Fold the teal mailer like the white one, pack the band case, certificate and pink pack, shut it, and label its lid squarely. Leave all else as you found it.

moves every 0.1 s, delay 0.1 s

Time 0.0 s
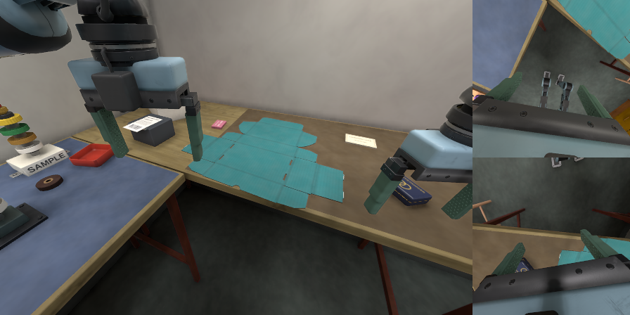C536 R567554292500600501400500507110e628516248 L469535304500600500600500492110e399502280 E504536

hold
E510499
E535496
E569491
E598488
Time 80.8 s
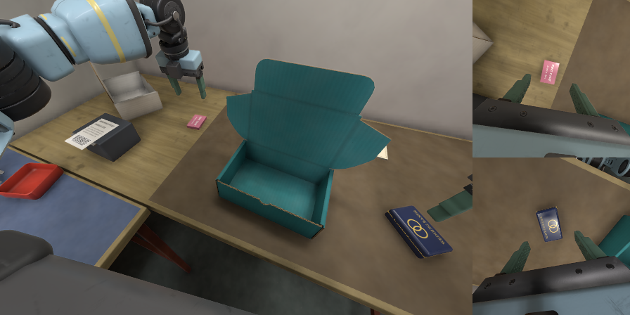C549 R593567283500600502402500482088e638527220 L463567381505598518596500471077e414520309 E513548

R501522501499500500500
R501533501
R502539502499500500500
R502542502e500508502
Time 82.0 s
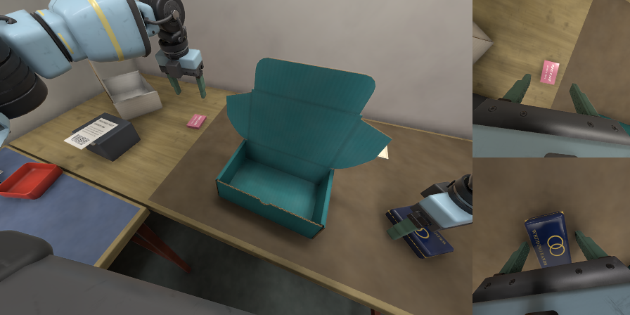C549 R594593284500600500402500482091e638534220 L463567381505598518596500472077e414519308 E513548

hold
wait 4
R500500500500500500497
hold
R500500500500500500497
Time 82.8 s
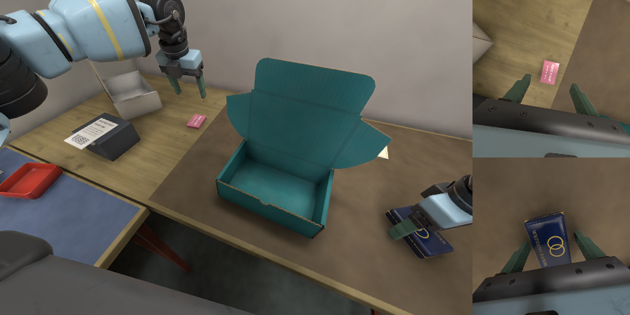C549 R594593284500600500402500482088e638534220 L463567381505598518596500472077e414519308 E513548

hold
R500500500500500500497
hold
R500500500500500500497
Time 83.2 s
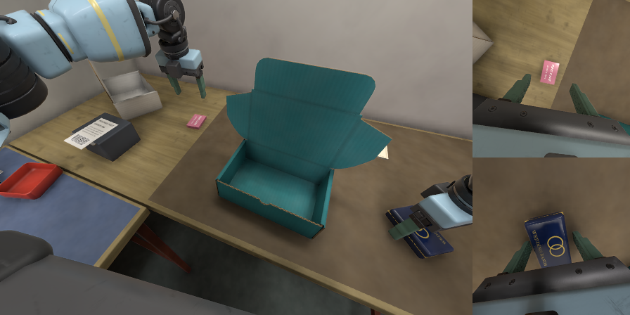C549 R594593284500600500402500482082e638534220 L463567381505598518596500472077e414519308 E513548

hold
R500500500500500500497
hold
R500500500500500500497
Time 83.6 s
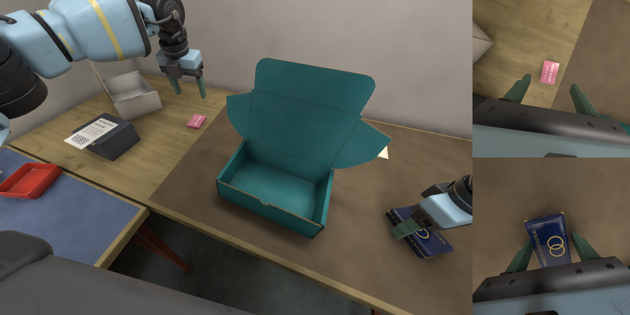C549 R594593284500600500402500482076e638534220 L463567381505598518596500472077e414519308 E513548

hold
R500500499500500500497
hold
R500500500500500500497
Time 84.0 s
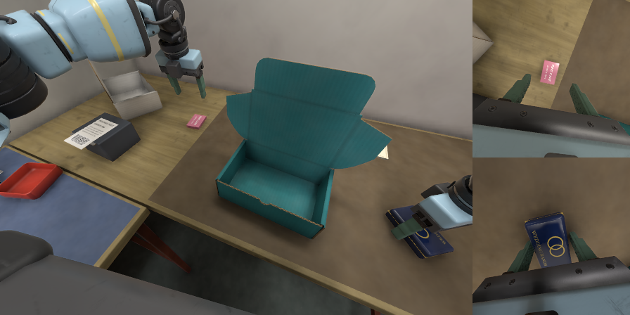C549 R594593283500600500402500482070e638534220 L463567381505598518596500472077e414519308 E513548

hold
R500500500500500500497
hold
R500500500500500500497
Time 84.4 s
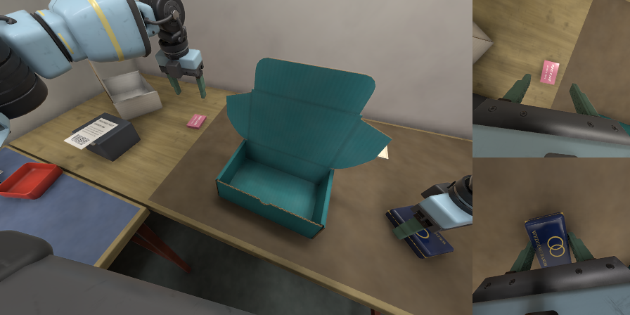C549 R594593283500600500402500482064e638534220 L463567381505598518596500472077e414519308 E513548

hold
R499500500500500500497
hold
R500500500
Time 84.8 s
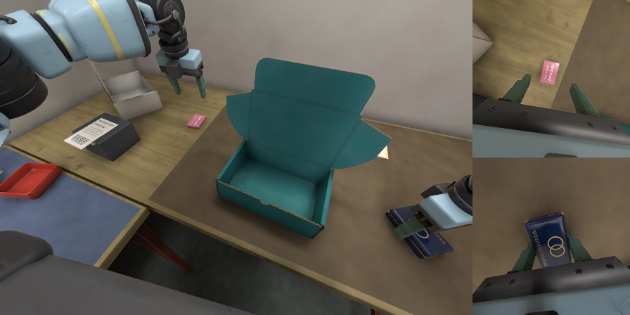C549 R594593283500600500402500482059e638534220 L463567381505598518596500472077e414519308 E513548

hold
R500492500
R500477500
R499460501500502500500
R496445501500505500500 L500500500
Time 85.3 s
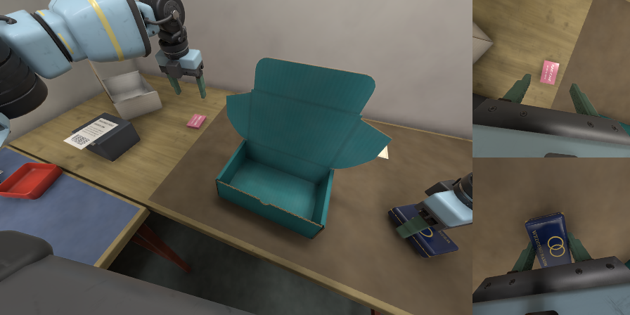C549 R594589283500600500402500482059e638533220 L463567381505598518596500472077e414519308 E513548

R483447502500509500500e494480515
R461463505500513500500e489477529
R445482509500514499500
R438494511500514499500
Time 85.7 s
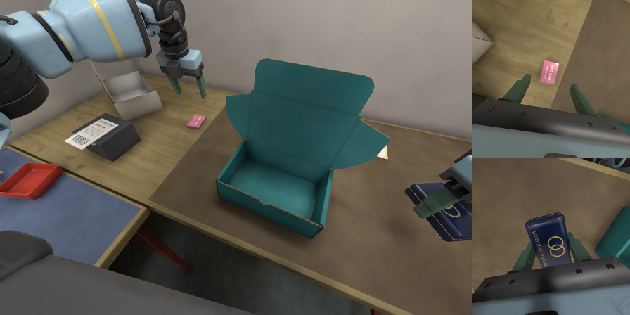C549 R585569285500600500400500495059e636525227 L463567381505598518596500472077e414519308 E513548

R437499514500515500500
R439501519500515501500e466487551
R440500525500515501500e461486549
R442499530501515500500e455490548
